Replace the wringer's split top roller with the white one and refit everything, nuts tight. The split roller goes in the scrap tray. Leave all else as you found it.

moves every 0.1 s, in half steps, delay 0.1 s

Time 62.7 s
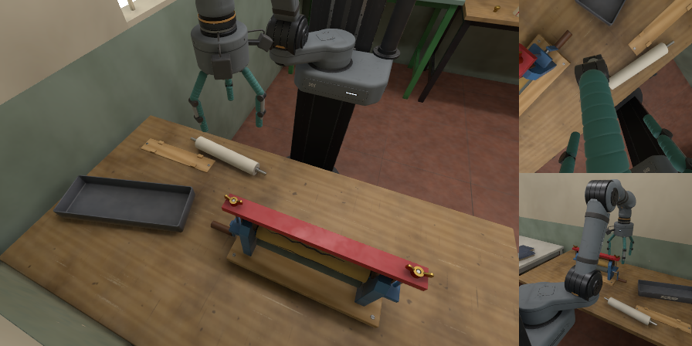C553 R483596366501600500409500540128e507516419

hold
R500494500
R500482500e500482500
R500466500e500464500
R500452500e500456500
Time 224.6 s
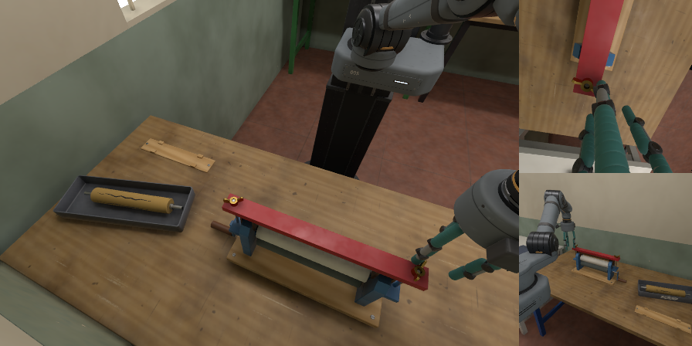C553 R583615289500600500442500581057e576524346

R513500464500480500500
R491502462500480500500
R470502468500480500500
R456502480498480501500
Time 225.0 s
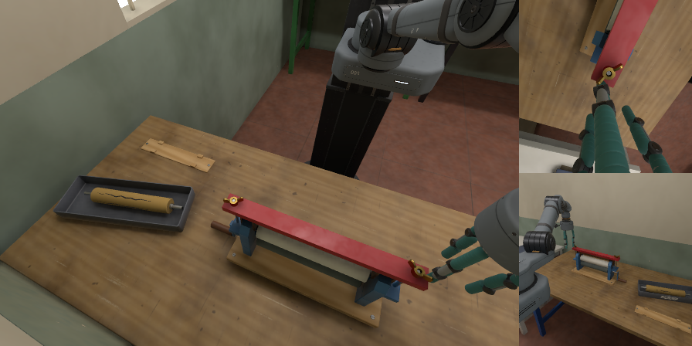C553 R584615282500600501430499571056e580532340

R451500501498480501500
R451498523500480500500
R464500539500480500500
R482500552500480500500
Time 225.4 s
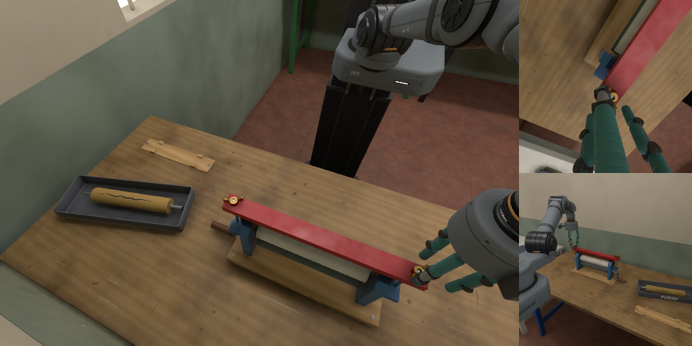C553 R575615283500600500419500559055e574531340

R502498555502480499500
R522498550503482501500
R538502530503482501500
R546502510503480501500
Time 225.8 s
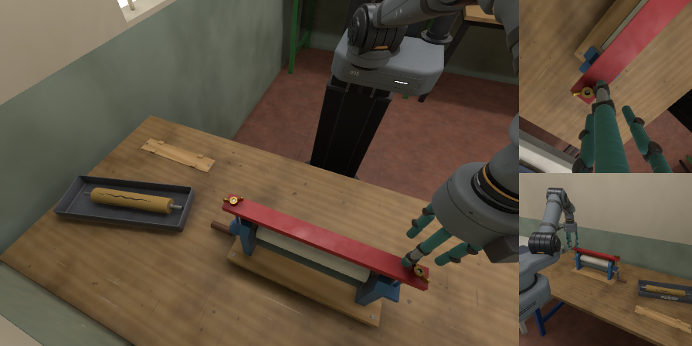C553 R576615293500600499411500546056e572522349

R542500489503480501500
R529500474502480499500
R510502463502480499500
R489502458500480500500
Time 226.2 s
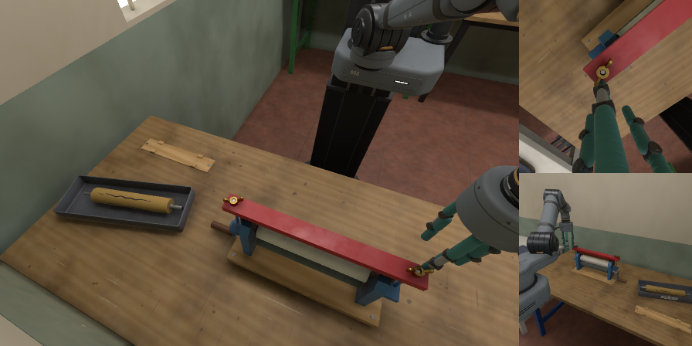C553 R583615290500600500405500532056e577523347

R470502464498480501500
R453500479498480501500
R448500500500478500500
R449500520500480500500
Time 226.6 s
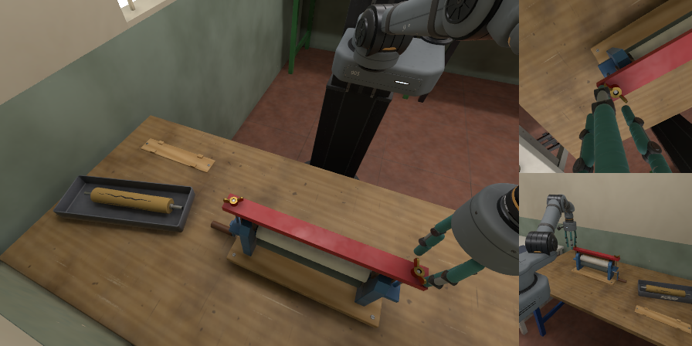C553 R577615284500600501401500516054e575530342

R457500538500482500500
R474498550500480500500
R497498551501480502500
R522500543500482500500
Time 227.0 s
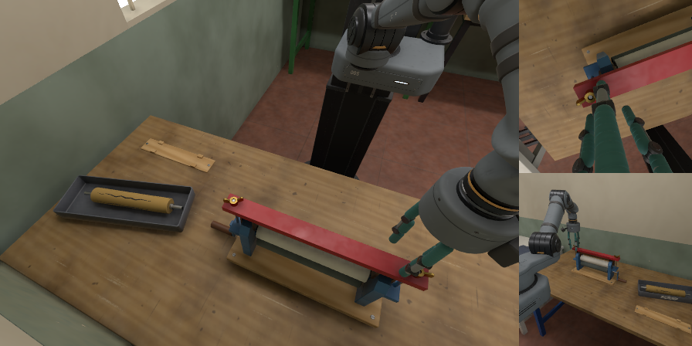C553 R570615292500600500400500500056e569524347

R536500526500480500500
R542500507503480501500
R536500488503480501500
R527502470502480499500
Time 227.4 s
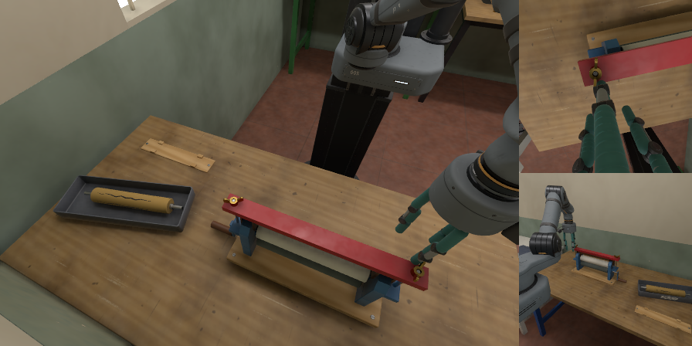C553 R577615296499600500401499485056e571519351

R511502460500480500500
R490502455500478500500
R471500461499480498500
R453500475499480498500
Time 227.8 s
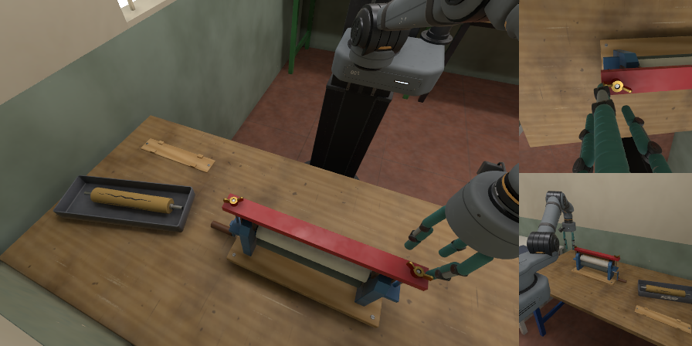C553 R578615288500600501405500470055e574525345

R454500481498484501500
R472500481
R492500481
R503502489
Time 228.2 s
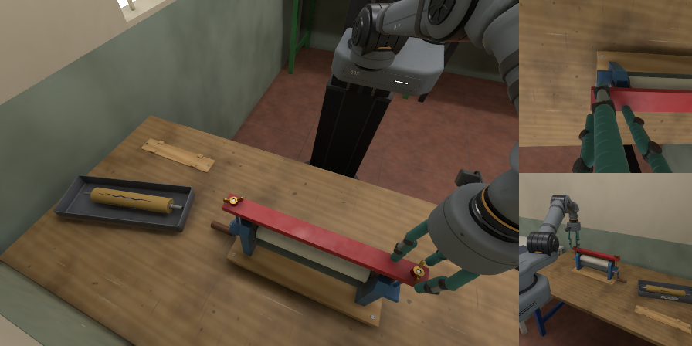C553 R571615284500600500408501461056e570530342

hold
hold
R500500500500498500500
R500500500
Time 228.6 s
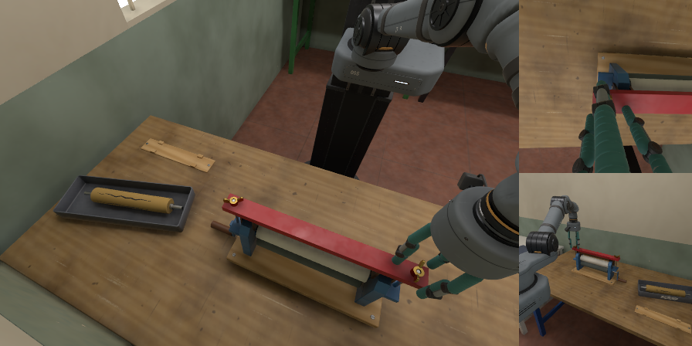C553 R571616283500600500408500461056e571531341

R500500500500500500500
R500500500500500500460
R500500500500500500460
R500500500500500500460
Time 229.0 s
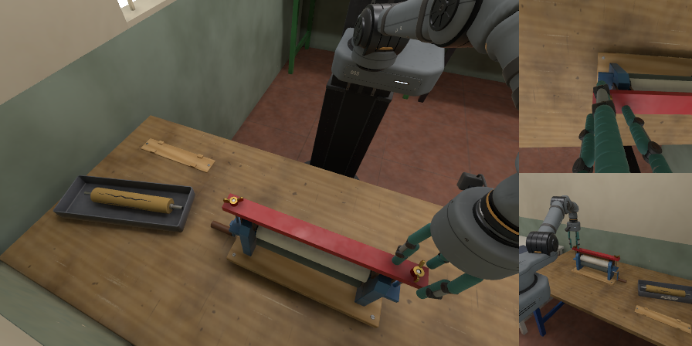C553 R571616283500600500408500461053e571532341

R500500500500500500460
R500500500500500500460
R500500500500500500466
hold
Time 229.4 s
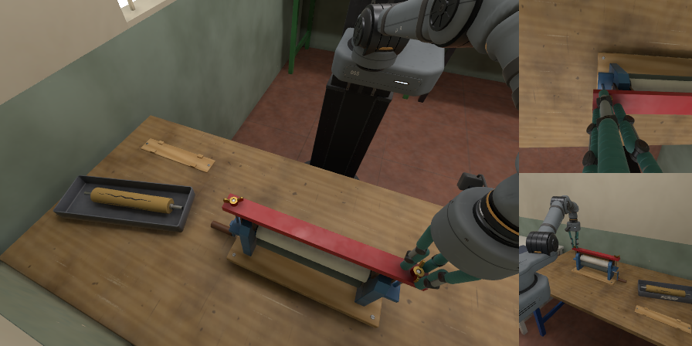C553 R571616283500600500408500461021e571532341

hold
hold
hold
hold
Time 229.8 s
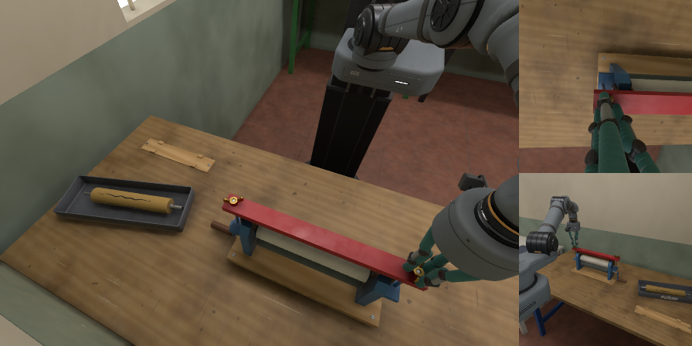C553 R571616283500600500408500461018e571532341

hold
R498500501500546500500
R498500501499592498500
R498500501499608498500
R499500503499600498500e496500500
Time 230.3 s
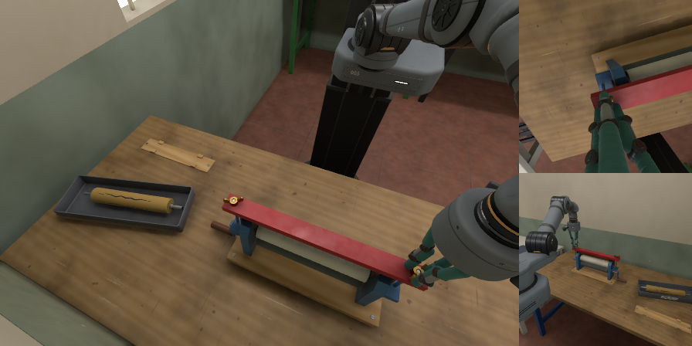C553 R571616283500600501400500504018e571532341

R499500503500568500500
R499498503500536500500
R501498502497520499500
R501498502497516499500
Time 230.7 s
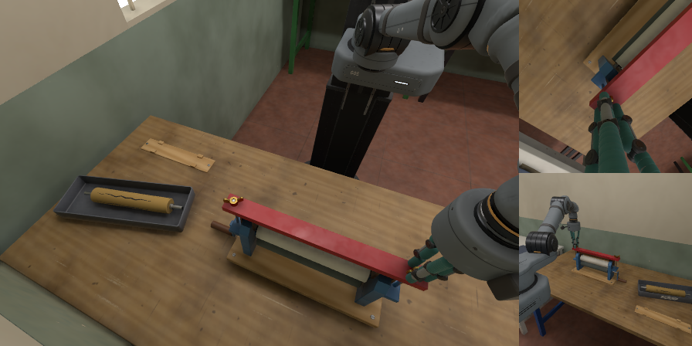C553 R571616283500600501411499546018e571532340

R501498502500512500500
R501498502500510500500
R501500502500500500500
hold
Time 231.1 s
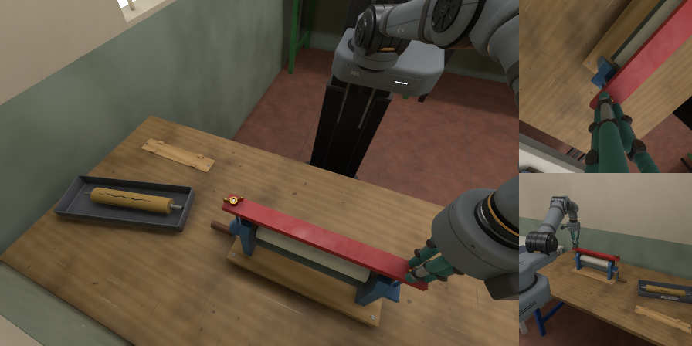C553 R571616283500600501413499549018e572532340

hold
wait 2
R501500502499502498517
hold
hold
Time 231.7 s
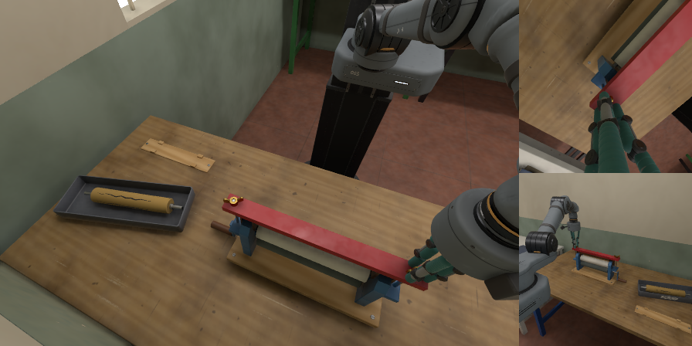C553 R571616283500600501413500548020e571532340

hold
hold
hold
R499492498498500501540
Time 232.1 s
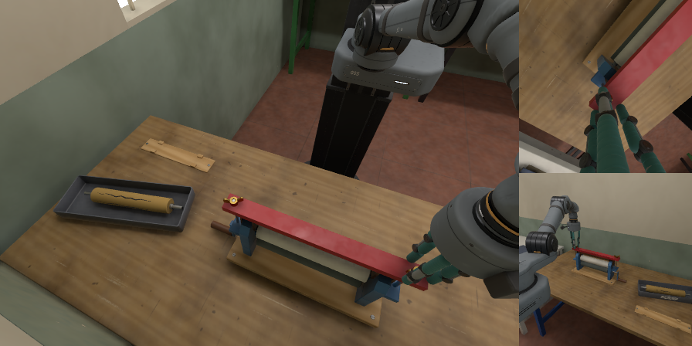C553 R571616283500600501413500549035e571532341

R500474500498500501540
R502452504500500500540
R505428509502500499540
R511420526503500501540
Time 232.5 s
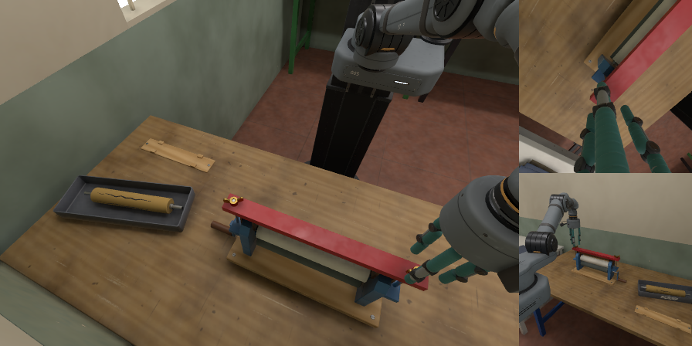C553 R571608283500600500413500549056e572529342

R527436556501500502540
R538458582500500500540
R541472591500500500532
R536480581
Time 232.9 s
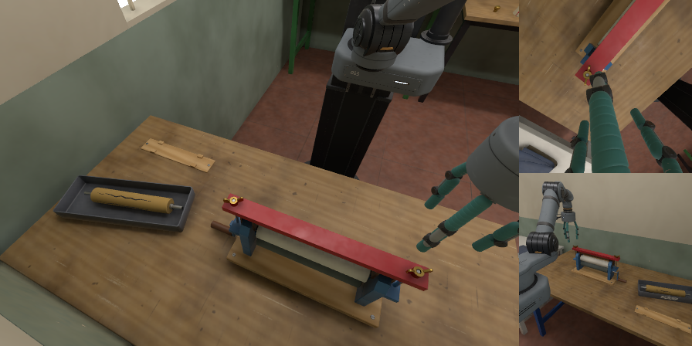C553 R577595296500600499413500549091e573515353

R528488558
R519496535
R507500517
hold
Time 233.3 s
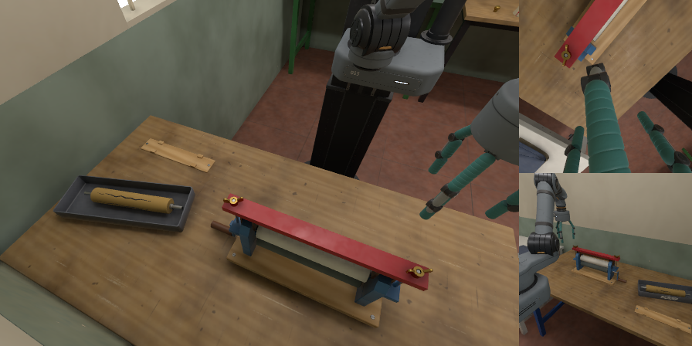C553 R582593308499600499413500549110e575506365

hold
hold
R502500499
hold
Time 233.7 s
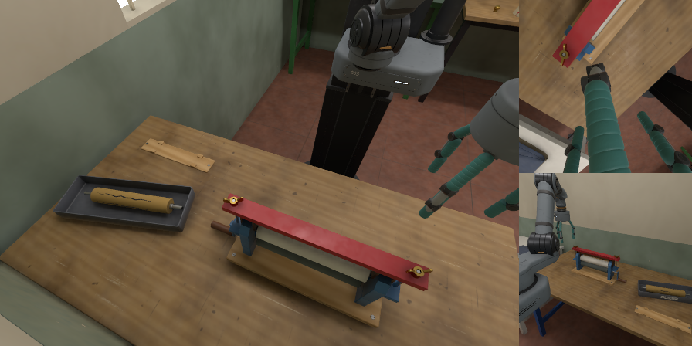C553 R582593308500600500413500549110e575506365

hold
hold
hold
hold
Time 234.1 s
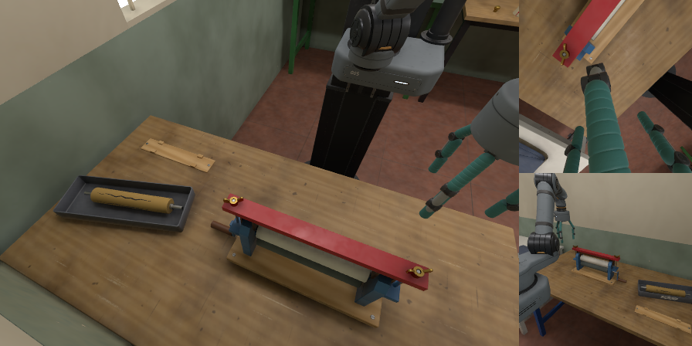C553 R582593308500600500413500549110e575506365

hold
hold
hold
hold
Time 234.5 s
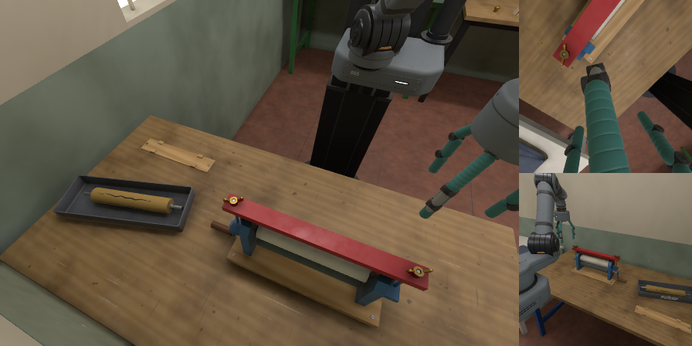C553 R582593308500600500413500549110e575506365

done
